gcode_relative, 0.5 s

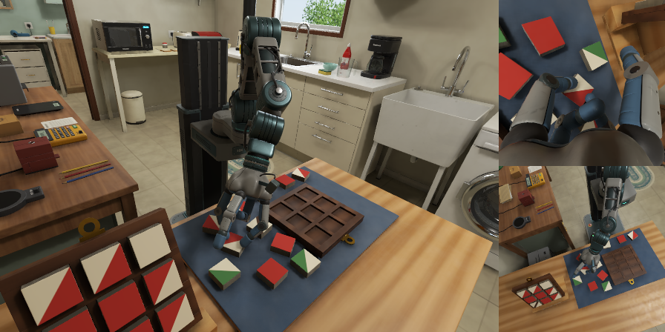R 603 -314 43, 29 -49 -82, -86 -51 0, 27, tips 0 -24 159, 94 0 157, 0 22 159, 23 0 99. Base. Camera 970 -569 494, -68 52 -51, 58 81 6

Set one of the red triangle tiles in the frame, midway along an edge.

G91 G1 X3.4 Y8.5 Z27.9 A0.1 B0.9 C5.8 S12.1
M100 (thumb) 0.0 -7.1 1.9
M100 (middle) 0.0 5.7 0.5
